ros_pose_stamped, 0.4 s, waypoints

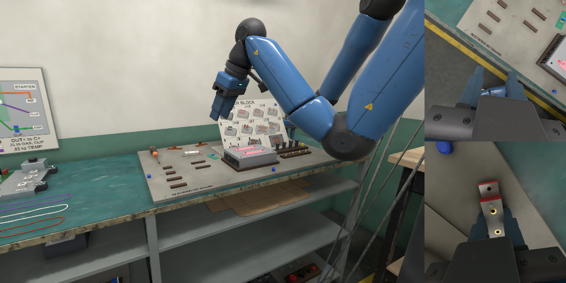R 303 -686 33, 0 -1 -100, -96 -29 0, 27. L 510 59 289, 40 -14 -91, -34 -94 0, 38. Base. Camera 317 647 386, 33 -90 -28, -94 -35 -1
right_pose: {position: {x: 0.3026, y: -0.6864, z: 0.0327}, orientation: {x: 0.805, y: -0.594, z: 0.003, w: 0.002}}
right_gripper: {position: 0.0271}
left_pose: {position: {x: 0.5103, y: 0.0586, z: 0.2888}, orientation: {x: 0.962, y: -0.168, z: 0.212, w: 0.038}}
left_gripper: {position: 0.0377}
base: {forward: 0.0000, left: 0.0000, turn_left: 0.000}

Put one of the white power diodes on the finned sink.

right_pose: {position: {x: 0.2957, y: -0.6677, z: 0.1027}, orientation: {x: 0.878, y: -0.478, z: 0.004, w: 0.001}}
right_gripper: {position: 0.0160}
left_pose: {position: {x: 0.5093, y: 0.0587, z: 0.2892}, orientation: {x: 0.962, y: -0.168, z: 0.212, w: 0.038}}
base: {forward: 0.0000, left: 0.0000, turn_left: 0.001}
